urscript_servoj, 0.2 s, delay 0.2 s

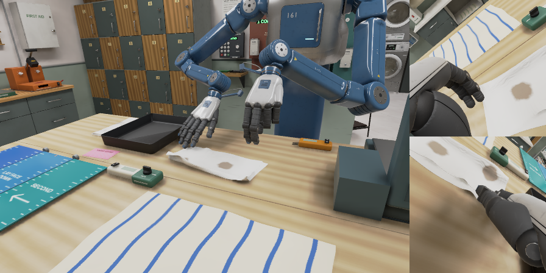R joints 7 57 -44 127 9 -71 71, 538 -307 -13, 0 0 -100, 98 -18 0, 42, tips 78 147 106, 38 204 137, 6 217 145, -25 205 138, -56 174 121. L joints 33 8 -47 105 2 -96 48, 696 -51 111, -1 1 -100, -100 0 1, 70, tips 21 -21 176, 33 -112 178, 9 -112 178, -14 -57 94, -30 -56 85. Torso joints 519. Camera 1476 151 417, -83 -42 -37, -44 90 -4
servoj([0.1276, 0.9969, -0.7601, 2.2082, 0.1527, -1.2410, 1.2330]) # right
rq_move(176) # right
set_thumb([0.078, 0.147, 0.106]) # right
set_index([0.038, 0.204, 0.137]) # right
set_middle([0.006, 0.217, 0.145]) # right
set_ring([-0.025, 0.205, 0.138]) # right
set_little([-0.056, 0.174, 0.121]) # right
servoj([0.5676, 0.1337, -0.8218, 1.8282, 0.0333, -1.6837, 0.8317]) # left
rq_move(124) # left
set_thumb([0.021, -0.021, 0.176]) # left
set_index([0.033, -0.112, 0.178]) # left
set_middle([0.009, -0.112, 0.178]) # left
set_ring([-0.014, -0.057, 0.094]) # left
set_little([-0.030, -0.056, 0.085]) # left
set_torso([0.519])

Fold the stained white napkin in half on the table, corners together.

servoj([0.1197, 1.0000, -0.7603, 2.2160, 0.1507, -1.2444, 1.2366]) # right
rq_move(177) # right
set_thumb([0.079, 0.147, 0.106]) # right
set_index([0.038, 0.204, 0.138]) # right
set_middle([0.007, 0.217, 0.146]) # right
set_little([-0.056, 0.175, 0.121]) # right
rq_move(123) # left
set_middle([0.009, -0.113, 0.178]) # left
